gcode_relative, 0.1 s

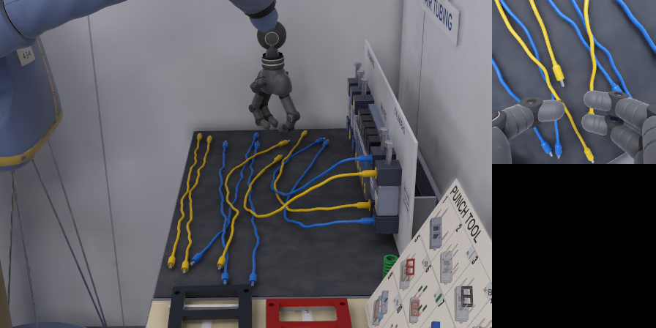R 756 138 80, 3 2 -100, -71 70 -1, 21, tips 0 -23 158, 15 21 160, -15 21 160. Base. Camera 774 -1792 821, -5 91 -40, 100 4 -3

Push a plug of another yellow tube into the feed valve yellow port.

G91 G1 X1.8 Y12.8 Z-9.0 A0.2 B-0.1 C0.3 S20.7
